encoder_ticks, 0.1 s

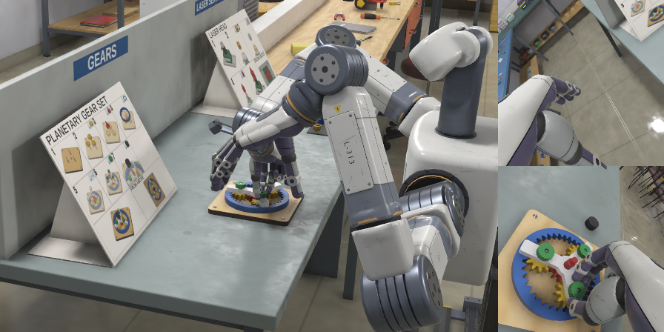R joints 118 22 -119 105 -74 104 -9, 470 -165 53, 0 1 -100, -16 -99 -1, 22, tips 15 28 124, 23 65 125, 6 65 125, -10 40 66, -21 39 60. L joints 153 87 -88 107 100 -116 23, 322 457 339, 0 0 -100, -100 0 0, 96, tips 15 12 123, 21 -106 124, 4 -106 125, -13 -107 122, -28 -104 102. Torso joints 574. Camera 42 1581 828, 24 -90 -37, -96 -27 5
3385,2302,689,3240,1206,3228,1949,22,15,28,124,23,65,125,6,65,125,-10,40,66,-21,39,60,3786,3042,1044,3271,3187,730,2304,96,15,12,123,21,-106,124,4,-106,125,-13,-107,122,-28,-104,102,574

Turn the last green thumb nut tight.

3367,2296,687,3170,1296,3249,2075,16,15,29,124,23,60,125,6,61,125,-10,41,65,-21,39,60,3786,3042,1044,3271,3187,731,2305,96,15,12,123,21,-106,124,4,-106,125,-13,-107,122,-28,-104,102,574
